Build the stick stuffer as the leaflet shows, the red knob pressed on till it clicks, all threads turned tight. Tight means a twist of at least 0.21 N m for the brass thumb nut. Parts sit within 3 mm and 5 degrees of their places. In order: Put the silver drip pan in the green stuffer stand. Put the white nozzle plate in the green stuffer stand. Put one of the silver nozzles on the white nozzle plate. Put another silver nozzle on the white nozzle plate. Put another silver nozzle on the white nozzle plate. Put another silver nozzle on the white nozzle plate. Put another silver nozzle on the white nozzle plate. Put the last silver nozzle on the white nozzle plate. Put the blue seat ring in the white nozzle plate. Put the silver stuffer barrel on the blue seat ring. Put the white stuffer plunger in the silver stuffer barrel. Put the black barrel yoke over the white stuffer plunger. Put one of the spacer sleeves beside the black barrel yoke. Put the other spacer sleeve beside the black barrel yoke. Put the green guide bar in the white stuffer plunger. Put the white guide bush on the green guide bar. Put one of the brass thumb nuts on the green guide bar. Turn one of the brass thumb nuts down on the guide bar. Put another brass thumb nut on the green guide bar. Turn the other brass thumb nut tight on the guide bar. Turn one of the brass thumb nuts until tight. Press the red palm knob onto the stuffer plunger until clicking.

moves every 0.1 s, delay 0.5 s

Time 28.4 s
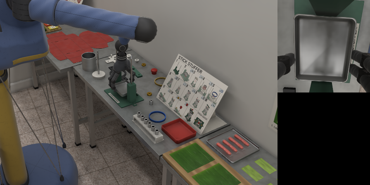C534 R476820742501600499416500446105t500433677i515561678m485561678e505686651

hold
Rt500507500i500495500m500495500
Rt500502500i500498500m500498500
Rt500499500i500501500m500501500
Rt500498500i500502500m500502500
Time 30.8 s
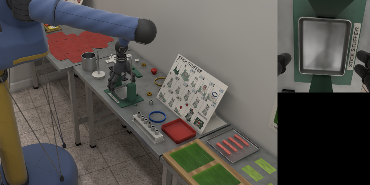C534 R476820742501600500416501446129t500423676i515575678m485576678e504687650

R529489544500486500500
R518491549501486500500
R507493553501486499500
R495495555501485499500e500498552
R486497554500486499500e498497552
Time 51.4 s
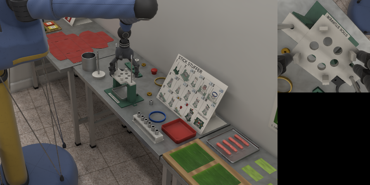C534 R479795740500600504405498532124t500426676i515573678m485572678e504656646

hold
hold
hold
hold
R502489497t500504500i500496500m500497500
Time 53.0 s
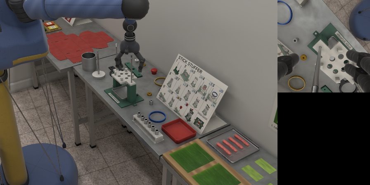C534 R488776718500600504404499527089t500440676i515552678m485552678e494645620

R510529458499497500500t500512500i500495500m500495500e479515471
R512531460499497500500t500503500i500499500m500499500
R514531467499497499500t500503499i500494499m500494499
R513531473499498499500t500503500i500498500m500498500
R509525483500498499500t500505500
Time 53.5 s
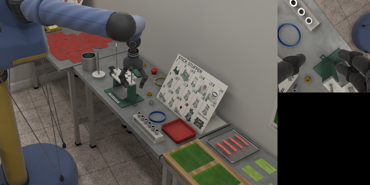C534 R493788691500600503402499519056t500455677i515534678m485534678e481657594

R504517493
R500507499t500503499i500497499m500497499e498512496
R499501501t500508498i500493498m500492498e497509496
Rt500501500i500501500m500501500e498504497
Rt500499501i500503501
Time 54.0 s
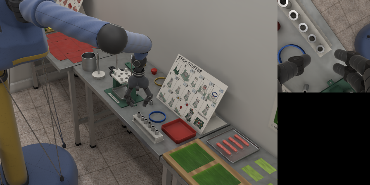C534 R501805673499600501401499514043t500464676i515530678m485530678e473664584

hold
hold
hold
hold
hold
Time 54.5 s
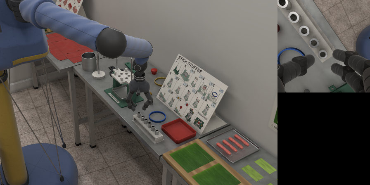C534 R502809672500600502401499513035t500470675i515528677m485527677e472668582

R499498500
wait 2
R499498501
hold
R500504501e500506500
R502514500499501499500e501514501
R502520500e502517502
R501519500e503512504
R499514501e503507504
hold
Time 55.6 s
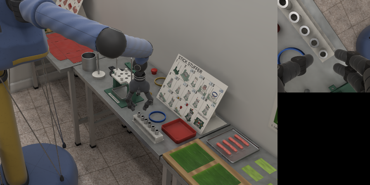C534 R502809672500600502401500513039t500468676i515530678m485531678e472668582

hold
R498498500
hold
Rt500504500i500495500m500495500
hold
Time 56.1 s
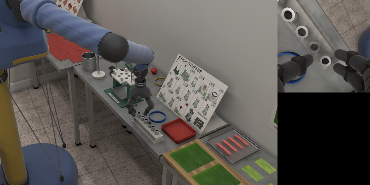C534 R503818672500600501401500514039t500468676i515530678m485531678e474674585

Rt500504500i500495500m500495500
Rt500504500i500495500m500495500
Rt500504500i500495500m500495500
Rt500504500i500495500m500495500
Rt500504500i500495500m500495500
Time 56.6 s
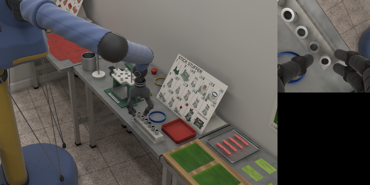C534 R503818672500600501401500514036t500470676i515528678m485529678e474674584

Rt500504500i500495500m500495500
Rt500504500i500495500m500495500
Rt500504500i500495500m500495500
Rt500499500i500494500m500499500
Rt500502499i500498499m500498499
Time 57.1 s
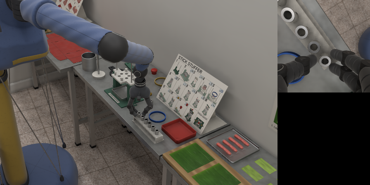C534 R503818672500600501401500514022t500476676i515521678m485521678e474674584

Rt500505498i500497498m500496498
Rt500506498i500498498
Rt500506498
Ri500497499
Rm500496499
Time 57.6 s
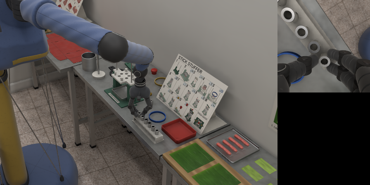C534 R503818672500600501401500514015t500478677i515515679m485517678e474674584

hold
hold
R499488500t500506498m500495498
R499478500i500496499
R499473501
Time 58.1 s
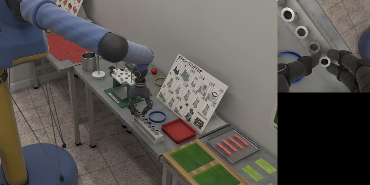C534 R503818672500600501401500514013t500480676i515515678m485516678e474674584

R499474502
R502476508500499500500t500507498i500495498m500494498
R506479517500497500500
R511479530500495500500e520490523
R515477539499493501500
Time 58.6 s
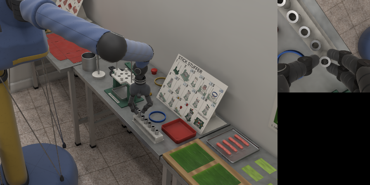C534 R503812672501600501401501514012t500481676i515515678m485516678e472673583

R516476545499491500500
R515478547500491500500
R513480547500490500500
R511480549500489500500e525491542
R508480549500489500500e523488542
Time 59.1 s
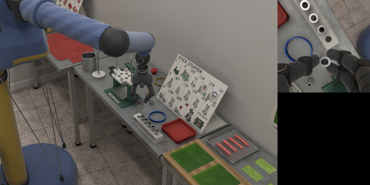C534 R507801681501600502400501509012t500481676i515515678m485516678e475669586

R505479550500489500500e521489543
R499479550500489500500e519489543
R494478549500489500500
R485478546500489500500
R475478540500490500500
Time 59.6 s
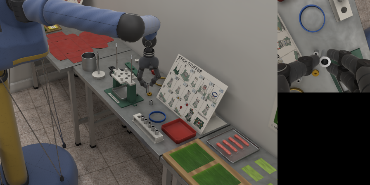C534 R515790707500600501401500490012t500481676i515515678m485516678e490663607

R464480531500490500500
R456484521500491500500e504481520
R454492509500492500500e501478515
R458500501500494501500e500489507
R471508497500496501500
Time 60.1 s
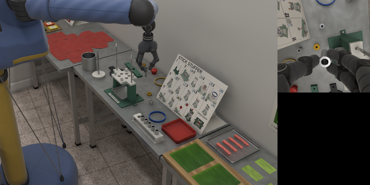C534 R511779732500600500405500469012t500481676i515515678m485516678e500656630

R486511497500497501500
R494508498
hold
hold
hold
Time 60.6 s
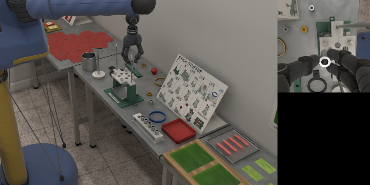C534 R489775739500600500410500456012t500481676i515515678m485516678e502648641

R496506501501500500500
R495514500502500500500
R496515500
R497511500
R498508501
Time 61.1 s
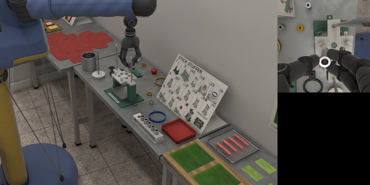C534 R488778738499600500411499454012t500481676i515515678m485516678e502650641

R498508501
R498514501
R499520500e501513502
R499518500e501511502
R499512500e501507501
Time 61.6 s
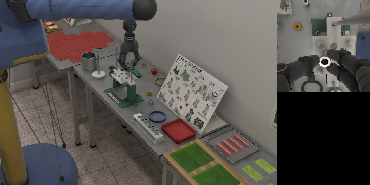C534 R486785738499600502411500454012t500481676i515515678m485516678e503655640

R499504501e500505499
Re499504497
hold
hold
R498499500t500505498i500496499m500496499
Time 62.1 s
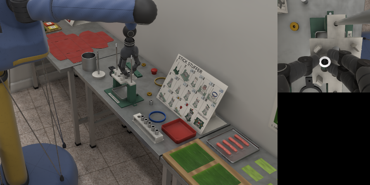C534 R486794739499600502411500454012t500481676i515515678m485516678e503660642

Rt500502500i500499500m500499500
Rt500499500i500501500m500501500
Rt500498500i500502500m500502500
R499499501t500497500i500503500m500503500
Rt500495500i500504500m500504500
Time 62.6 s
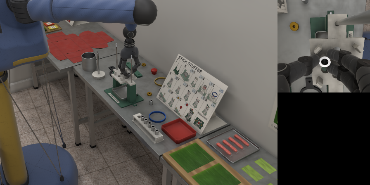C534 R486795739499600502411500454012t500481676i515515678m485516678e504660642

Rt500491500i500510500m500508500
Rt500490500
Rt500492500
Rt500499500
Rt500502500m500502500
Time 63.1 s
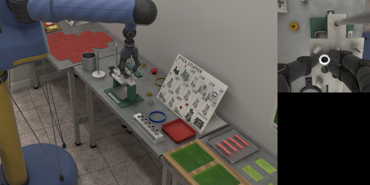C534 R486795739499600502411500454017t500478676i515517678m485519678e504661642

Rt500503500
Rt500502500
hold
hold
R498488500t500497500i500504500m500503500
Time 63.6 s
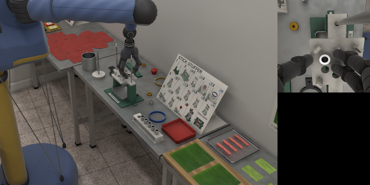C534 R486795739499600502411500454035t500469676i515527678m485526678e504661642

R498476500m500504500
R495466499i500503500m500503500
R490464497e495480491
R477470491e495483488
R465479484e494490486
R459492475e493500480
R460505466e492509473
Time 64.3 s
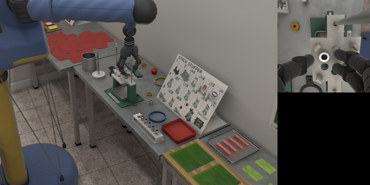C534 R486790738499600502411500454038t500469676i515530678m485529678e503658641

R469513459
R479518454
R492520452
R503519451e473516444
R513518452
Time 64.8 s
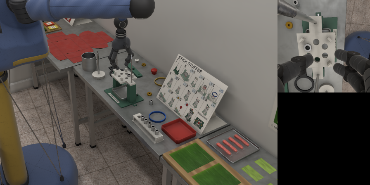C534 R473778731500600502411501454040t500468676i515530678m485531678e500651634

R520517455
R526516457
R531514459e469508459
R534513462e471508464
R537512465e473516468
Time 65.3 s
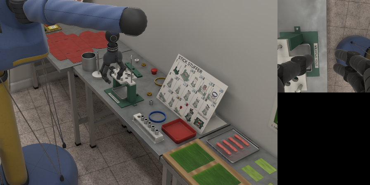C534 R465787706499600502411500454040t500468676i515531678m485531678e491659609

R539513467e478515475
R540513468499501499500
R539514472
R534515477
R524514486
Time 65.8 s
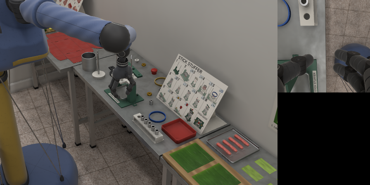C534 R481796683499600502411500454040t500468676i515531678m485531678e474665585

R513512493
R504506498
hold
R499498501
hold
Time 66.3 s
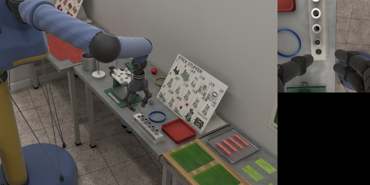C534 R502805667499600501411500455040t500468676i515531678m485531678e467670577

hold
hold
R500504501
R501511501
R502516500
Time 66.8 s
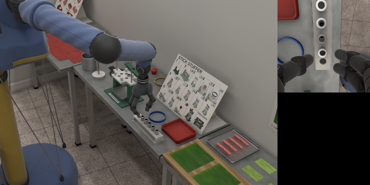C534 R506808665500600501411500455040t500468676i515531678m485531678e467671577

R502517500500500499500
R500514500
R498509500
R499503501
R499500501
hold
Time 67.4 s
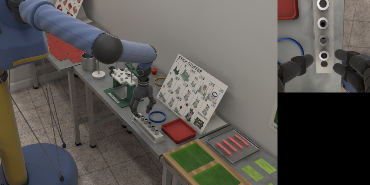C534 R507813665500600501411500455040t500468676i515531678m485531678e469673579

hold
R499498500t500504500i500496500m500495500
Rt500505500i500495500
Ri500495500m500495500
Rt500504500i500495500m500495500
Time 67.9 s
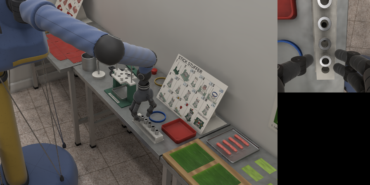C534 R508818665501600501411501455040t500468676i515531678m485531678e470675580

Rt500504500i500495500m500495500
Rt500504500i500495500m500495500
Rt500504500i500495500m500495500
Rt500504500i500495500m500495500
Rt500504500i500495500m500495500
Rt500504500i500495500m500495500
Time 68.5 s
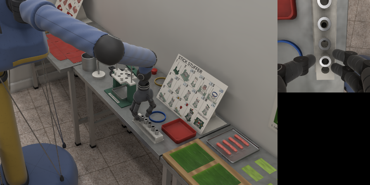C534 R508818665501600501411501455029t500473676i515525678m485525678e470675580

Rt500499500i500498500m500498500
Rt500502499i500498499m500498499
Rt500506498i500496498m500496498
Rt500509497i500495498m500495498
Rm500495498
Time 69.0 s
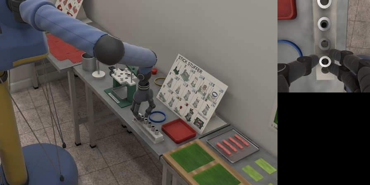C534 R508818665501600501411501455016t500479676i515518678m485518678e470675580

Ri500495498m500494498
hold
hold
R499488501
R499478501
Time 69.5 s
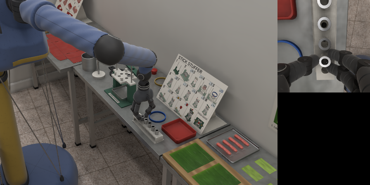C534 R508818665501600501411501455013t500481676i515516678m485516678e470675580

R498473500
R498474501
R501478508
R504482518
R508482530
